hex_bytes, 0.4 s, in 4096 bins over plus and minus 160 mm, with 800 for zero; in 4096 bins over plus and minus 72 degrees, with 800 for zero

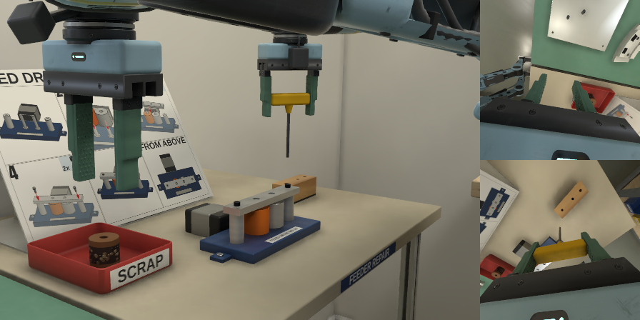R 92 98 1030, 0 100 0, 93 0 36, 79. L -127 108 506, -1 100 1, -81 -1 59, 50. Base. Camera 289, 0 19 98, 100 0 0

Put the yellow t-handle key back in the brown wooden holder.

91987B8408017F2C775EC8008008008008008008AD800800800
